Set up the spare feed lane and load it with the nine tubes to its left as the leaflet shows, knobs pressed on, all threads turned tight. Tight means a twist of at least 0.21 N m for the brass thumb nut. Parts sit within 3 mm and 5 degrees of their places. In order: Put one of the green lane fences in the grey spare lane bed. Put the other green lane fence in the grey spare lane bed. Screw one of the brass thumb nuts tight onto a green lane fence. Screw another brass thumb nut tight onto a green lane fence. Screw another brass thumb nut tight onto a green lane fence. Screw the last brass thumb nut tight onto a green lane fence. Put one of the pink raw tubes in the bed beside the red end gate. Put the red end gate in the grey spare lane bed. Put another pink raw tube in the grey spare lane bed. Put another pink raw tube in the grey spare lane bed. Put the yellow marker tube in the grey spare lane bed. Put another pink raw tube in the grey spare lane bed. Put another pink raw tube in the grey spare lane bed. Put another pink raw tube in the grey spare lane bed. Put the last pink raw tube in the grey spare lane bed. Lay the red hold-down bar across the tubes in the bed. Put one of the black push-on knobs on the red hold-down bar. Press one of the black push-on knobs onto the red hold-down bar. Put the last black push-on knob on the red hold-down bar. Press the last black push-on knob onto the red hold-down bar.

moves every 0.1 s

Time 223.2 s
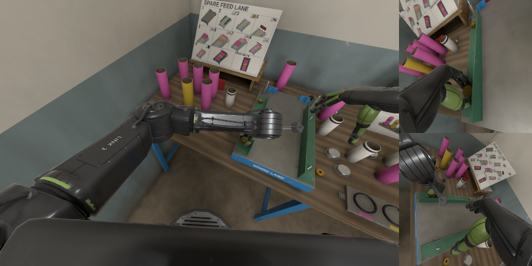C555 R592579313500600500462500593096t515488623i521606624m504606625r487607622l472604602e634558230 L548626332496600492501492400025t515474625i524433626m506434626r490460566l478461560e472574311 E503555

Lt501486497i499509498m500505498r500500499l501500499
Lt503473491i498515496m499511495r500500497l501500497
Li498515496m499511495
Lt503474490i497516495m499512495r500500497l501500497
Lt503473490i497517495m500513495r500500497l501500497
Lt504469488i497518494m500515494r500500497
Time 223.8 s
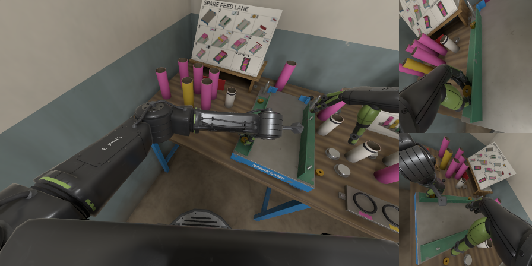C555 R592579313500600500462500593096t515488623i521606624m504606625r487607622l472604602e634558230 L548626332496600492501492400021t514471624i525435626m506435625r490460562l479461555e472574311 E503555

Lt505466486i496520493m500516493r500500497l500500498
Lt505465485r500499497l500500498
Lm499516493l500500498
Lr500499498l500499498
L498499499500504500500e499495502
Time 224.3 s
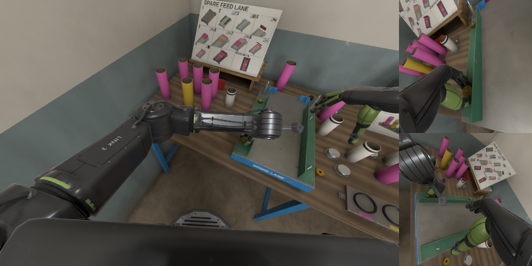C555 R592579313500600500462500593096t515488623i521606624m504606625r487607622l472604602e634558230 L548626332496600492500492400021t514471624i523435626m506435625r490459558l479460552e472574311 E503555

L498499499500511499500
L498499499499515498500r500499499l500499499
L498499499499517498500
L499499499499518499500
L500499498499518499500i498521492r499499499l500499500
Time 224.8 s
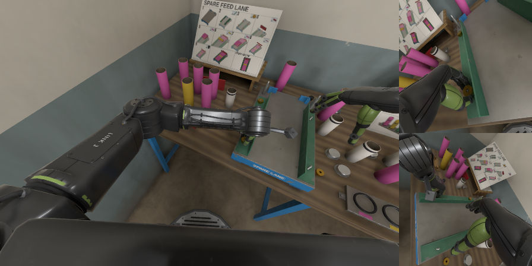C555 R592579313500600500462500593096t515488623i521606624m504606625r487607622l472604602e634558230 L548626332496600492471491405020t520471624i523434626m505437625r490458557l478459551e465573313 E503555

L500499498499517498500
L500499498499517498500t498466484r500499499
L500499498499518498500
L500499498499518498500t496466485
L500499498499514498500e492497502
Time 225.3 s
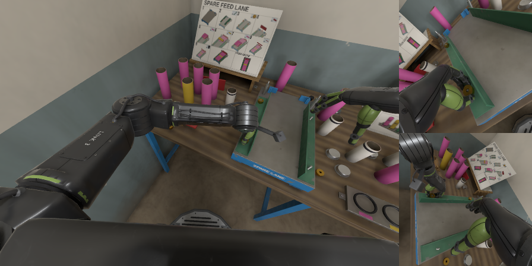C555 R592579313500600500462500593096t515488623i521606624m504606625r487607622l472604602e634559229 L548626332496600492443491419019t521470624i525434626m505438625r490457556l478458551e458572315 E503555

hold
L501499498500503499500t494466485
hold
hold
Rm500499500 Lt493466485
Ri498500500m500485500r500492501l500498501
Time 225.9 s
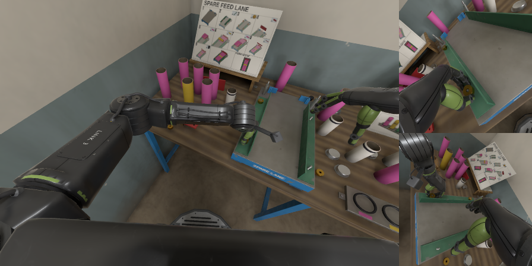C555 R592579313500600500462500593096t515488623i521606624m504606625r487607622l472604602e634559229 L548626332496600492439491421019t521471624i525435626m505438624r490457556l478458551e457572315 E503555

Ri496500500m500453485r500462496l502480507 Lt492466485m501513494
Ri495500500m501446465r502438471l505449498
Rm502461454r502449450l507439471 Lt491466485
Ri498500500m502484466r503477453l505461452
Rl502488465
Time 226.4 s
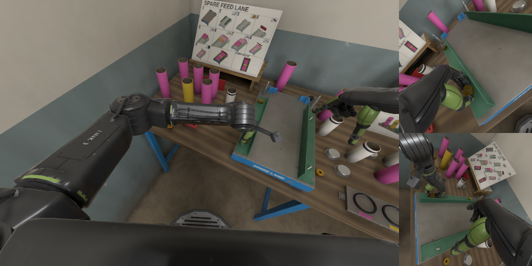C555 R592579313500600500462500593071t515488623i516604624m506545579r490540575l479538576e634559229 L548626332496600492440491421020t518471624i525435626m505438625r490457556l478458551e457572315 E503555

Rl500501484
Rr500500498
Rr500500499l500501497 L499499499500500500500
Lt493466485i496520493
hold
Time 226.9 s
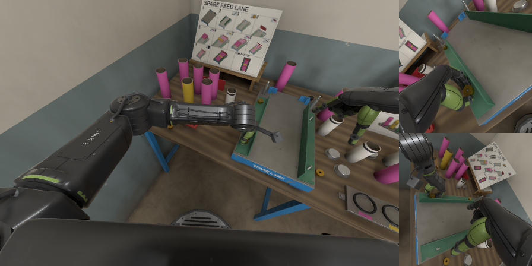C555 R592579313500600500462500593072t515488623i515606624m506543575r490540567l478539560e634559230 L548626332496600492440492420020t517471624i525435626m505437625r490457556l478458551e457572315 E503555

hold
L499499499500500500500
hold
Lt493466484i497521492
hold
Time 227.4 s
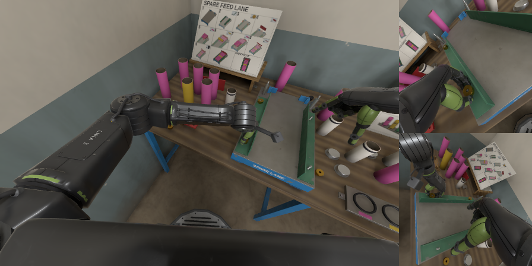C555 R592579313500600500462500593072t515488623i515606624m506543575r490540566l478539560e634559230 L548626332496600493441492420020t516471624i525435626m505437625r490457556l478458551e457572315 E503555

R500501499500501500500t500507502i500494502 Lt495476491i497515495m500510496
R504508498500505500500t500512502i500489502 L500499499499502499500t498493498i498504499m500503499
R509516496500510500500t500511501i500488501 L500499498t500501500i499498500m500499500
R514524495500515500500t500510500i500489500 Lt500503500i500496500m500496500
R518529494501518500500t500508499i500490499 L500496498t500505500i500495500m500494500r500500501
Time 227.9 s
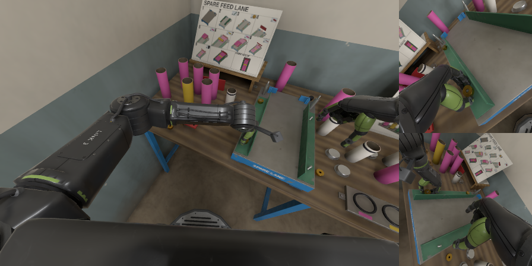C555 R595585313500600500472500596053t515500625i515593626m506543575r490540566l478539560e633565226 L548626332497600492440491421024t517473624i524433626m505436625r490457556l478458551e457572315 E503555

R519530494501519500500t500510500i500489500 L500484500500501500500t499510500i500491500m501489500r500501502l500500503
R518529494500518500500t500510500i500495500 L498470501t499507500i499494500m501490500r500502506l501502505
R518527495500518499500t500504500i500495500 L491460503501499500500t499503500m501496500r500501504l501503504
R518526495500519499500t500503500e493512485 L481456502501498500500i500500499l501502504
R517525495500519500500t500499500i500499500 L468460500501498500500r500502503
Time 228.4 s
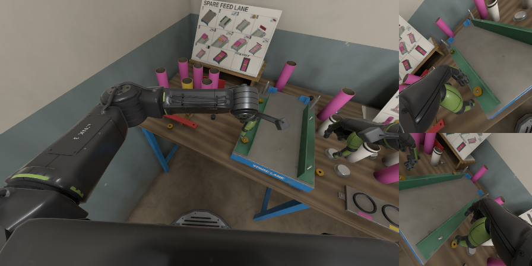C555 R606601310499600500507500600035t515512625i515581625m506543575r490540566l478539560e628577217 L546613333497600493440492420042t515482624i524425626m506425625r490459561l479461556e453564317 E503555

R518525494500519500500t500508499i500492499m500500498r500500498l501500499 L458467498501498499500i500501500r500502503e463482504
R520525494500519499500t500499500i500499500m500501500r500500499l501500500 L453473498501498499500r500501503l500500502e458485501
R521525494500518499500t500508499i500493499m500500499r500500499l500500499 L450477497500498500500e456487498
R522526494500518499500t500499500i500504500m500500501r500500501l500500501 L449479497500498500500r500499502
R521528494500519500500 L448482496501498500500
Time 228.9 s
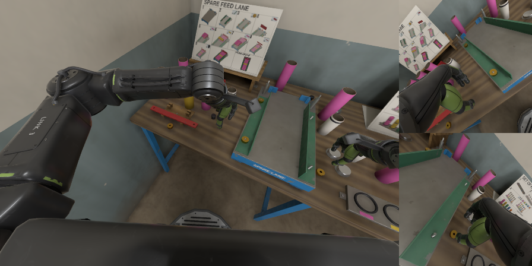C555 R619616307499600500545500589026t515518624i515575625m506544574r490540565l479539559e624582211 L520595332498600495443495418041t515481624i524426625m506426625r490460565l479461559e429556317 E503555

R517531495500519500500 L448483496501498500500
R512534496500517499500 L447487497500498500500
R506531497500512499500e493509500 L447488498500498500500
R502524499500507500500t500499500e494506500 L446490497500498500500
R500513499 L446491497501498500500
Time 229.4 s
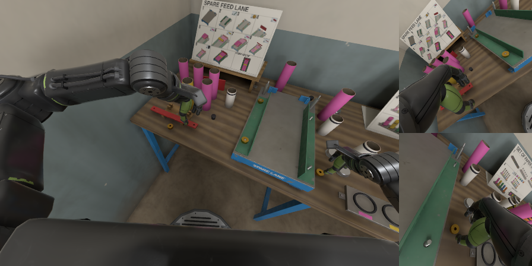C554 R625635306499600500566501575031t515515624i515579625m506543574r490540566l479539560e621589211 L492589331499600497446497416040t515481624i524426625m506426625r490460566l479461559e402554306 E503555

L446492497501498500500
L447491496500498500500
R499498499 L447490496500497500500
L447489497
L447489497501498500500
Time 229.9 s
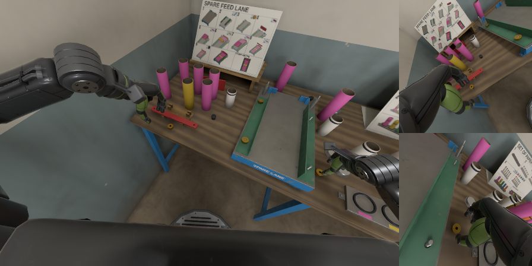C554 R625636306499600500567501574032t515514624i515579625m506543574r490540566l479539560e621590211 L463585329500600498450498413040t515481624i524426625m506426625r490460566l479461559e380553283 E503555

L448489497501498500500
L451489496501498500500
L459491497501498500500
L471494497500498500500
L485496499
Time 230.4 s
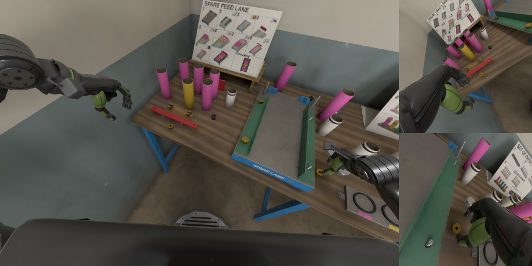C554 R625636306499600500567501574032t515514624i515579625m506543574r490540566l479539560e621590212 L440580328500600500453500412040t515481624i524426625m506426625r490460566l479461559e370550261 E503555

L496498500
hold
hold
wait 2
L500500500
R501500499
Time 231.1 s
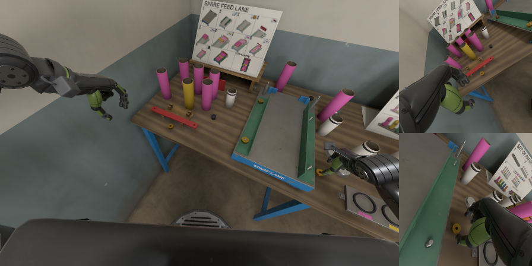C554 R625636306499600500567501575032t515514624i515579625m506543574r490540566l479539560e621590211 L439580328500600500453500411040t515481624i524426625m506426625r490460566l479461559e370550260 E503555

hold
hold
R500500500t500501500i500499500
R501507498500501499500t500505500i500496500
R502515497
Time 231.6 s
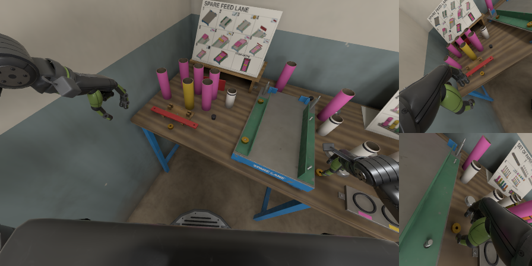C554 R626637305500600500567500574030t515516624i515578625m506543574r490540566l479539560e621590211 L439580328500600500454500411040t515481624i524426625m506426625r490460566l479461559e370550260 E503555

R502520497t500505500i500496500
R501520498t500504500i500496500
R500519499t500504500i500496500
R500515500t500504500i500497500
R500509500t500504500i500497500
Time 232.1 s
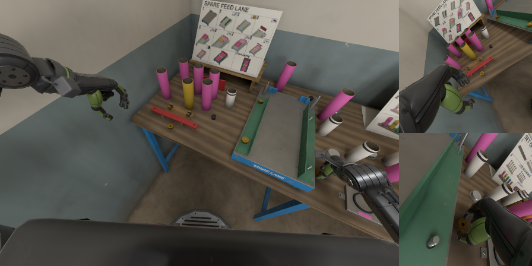C554 R627648305500600500567500574020t515523624i515572625m506543574r490540566l479539560e618594210 L439580328500600500453500411040t515481624i524426625m506426625r490460566l479461559e370550260 E503555

Rt500504500i500497500
Rt500504500i500497500
Rt500504500i500497500
Rt500501500i500497500
Rt500502500i500499500
Rt500506498i500495499m500500498r500500498l500500498
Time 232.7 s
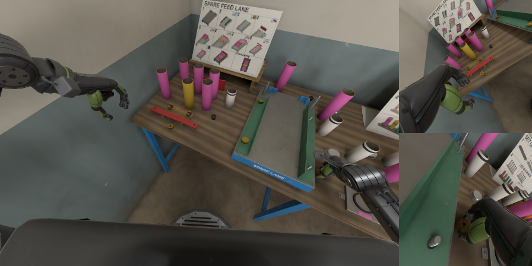C554 R626649305500600500567500574015t515526625i515569625m506543574r490540566l479539560e617595210 L439580328500600500453500411040t515481624i524426625m506426625r490460566l479461559e370550260 E503555

Rt501510497i501491498m500500497r500500497
Rt500509498m500500497l501500497
Rt500509498i501490498m500500497r500500497
R500497499m500500497r500500497l501501497
R500487499i501491498m500500497r500500497
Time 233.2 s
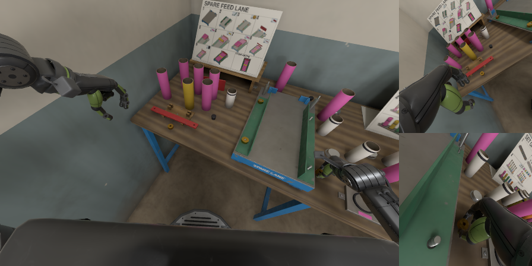C554 R626649305500600500567500574012t515528624i515568625m507544570r490540562l479539557e617594210 L439580328500600500453500411040t515481624i524426625m506426625r490460566l479461559e370550260 E503555

R499474500m500500497r500500497l500500498e509489501
R497461501m500500497r500500497l500500498e512484502
R493453500499499501500
R486451501498498502500m500500497r499501498l500501498
R479455501497497503500
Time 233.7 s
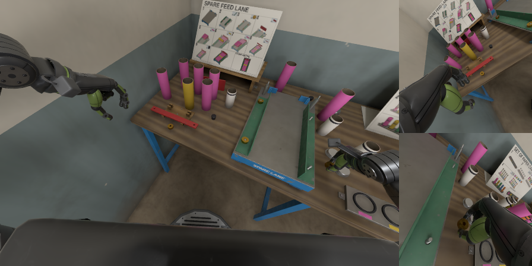C554 R624630305499600499567501574012t515528624i515568625m507544566r491540558l479540553e623587212 L439580328500600500453500411040t515481624i524426625m506426625r490460566l479461559e370550260 E503555

R471460502497494503500
R465468501496490502500m500501498r500501499l500501499e514482518
R465483498496487502500e510485513
R469498496497485501500e505493503
R479510496499488501500r500501499
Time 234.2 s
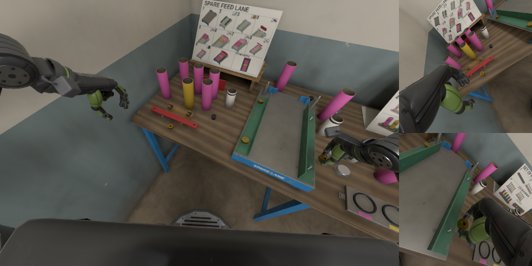C554 R608615305496600493553508584013t515528624i515568625m507545562r490542557l478542551e628580219 L439580328500600500453500411040t515481624i524426625m506426625r490460566l479461559e370550260 E503555

R490515497499493501500
R497511498
hold
hold
hold
R500500499
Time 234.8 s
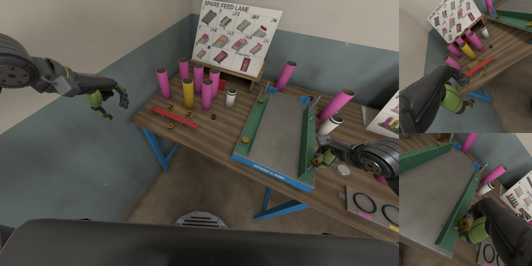C554 R604620304496600491545510589013t515528624i515568625m507545562r490542556l478542551e627581218 L439580328500600500453500411040t515481624i524426625m506426625r490460566l479461559e370550260 E503555

R499503498
R499504498501501501500
R500504498
R500504498
R500504499
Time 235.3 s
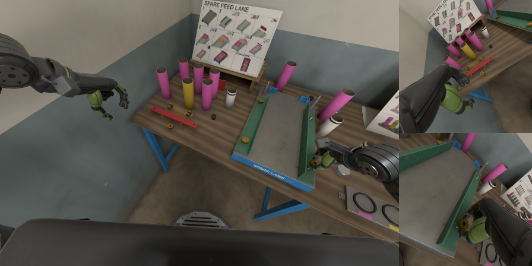C554 R604622303495600492546509588013t515528624i515568625m507545562r490542556l478542551e626583216 L439580328500600500453500411040t515481624i524426625m506426625r490460566l479461559e370550260 E503555

R499504499
R499504499
R499504499
R500504499
R500503499
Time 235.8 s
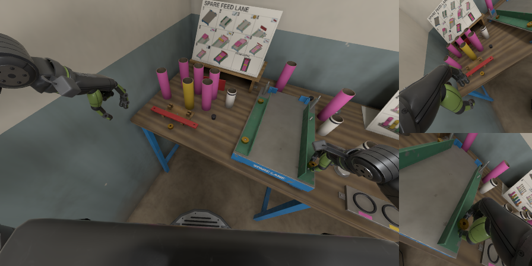C554 R603625303495600492546509588013t515528624i515568625m507545562r490542556l478542551e625584215 L439580328500600500453500411040t515481624i524426625m506426625r490460566l479461559e370550260 E503555

R500503499
R499504499
R499504499
R499502499
hold
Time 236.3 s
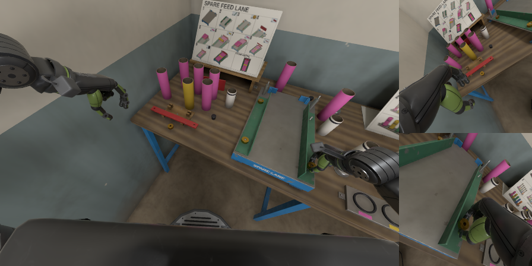C554 R604627303495600492546509588013t515528624i515568625m507545562r490542556l478542551e625585215 L439580328500600500453500411040t515481624i524426625m506426625r490460566l479461559e370550260 E503555

hold
R500501499t501505499i501494499
R499500499t500501500i500499500
R493500496t500498500i500502500
R490500493
R501499487
R516499485
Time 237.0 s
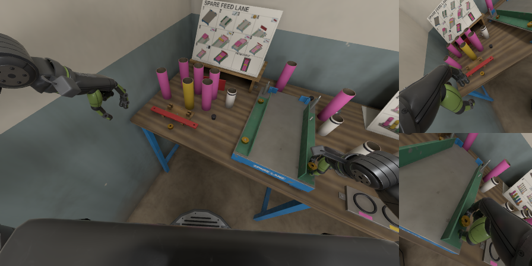C555 R602627300495600493546509588019t515526624i515577626m507545562r490542556l478542551e624585212 L439580328500600500454500411040t515481624i524426625m506426625r490460566l479461559e370550259 E503555

R521501499i500492499e500495494
R515502517i500491499
R494500525t500499500i500497500m500499503r500499502l500499501
R474499519t500498500i500500501m500499507r500497503l500498504
R471497500t506503500i500501500l500499503
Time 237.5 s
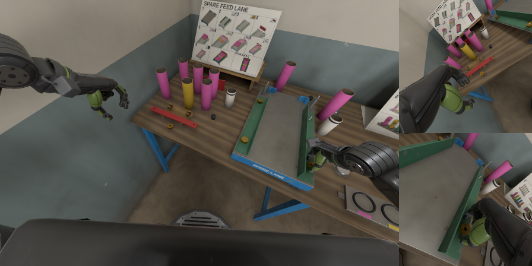C554 R601627307495600492545510589022t511519624i515569626m507543567r490540559l478540554e627582220 L439579328500600500454500411040t515481624i524426625m506426625r490460566l479461559e369550260 E503555

R481496483t509508500i500501500m500500502r500500502l500500503
R504498475t503503500m500500502r500500502l501500502
R525499479t500501500r500501504
R531502497t499500500m500500504l500500502
R520503515i499489498r500500503l500500502e509491515
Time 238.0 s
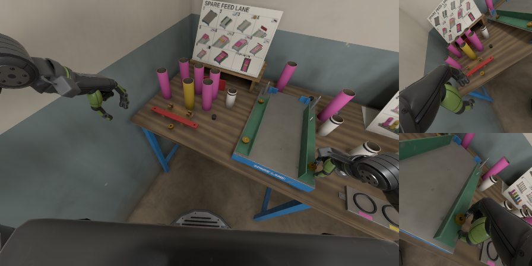C554 R608627301495600492546509588017t515524624i515571626m507543572r490540563l478540557e624584210 L439580328500600500453500411040t515481624i524426625m506426625r490460566l479461559e370550260 E503555

R495501525i500496499r500500502
R474499520i500499500m499500501r500500502
R471496501t505503500i500501501l500499501
R481496483t508509500m500500501
R503498475t503503500
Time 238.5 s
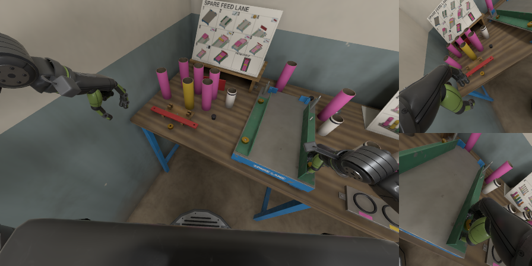C555 R599627302495600492546509589018t515524624i515571626m506543573r490540565l478539559e628581218 L439580328500600500453500411040t515481624i524426625m506426625r490460566l479461559e370550259 E503555

R525499479t500501500l501500501
R531502496m500500501
R520503515t499499500i499490498e509489515
R495501525i500496499e517483534
R474499520i500499500r500500501e514486537
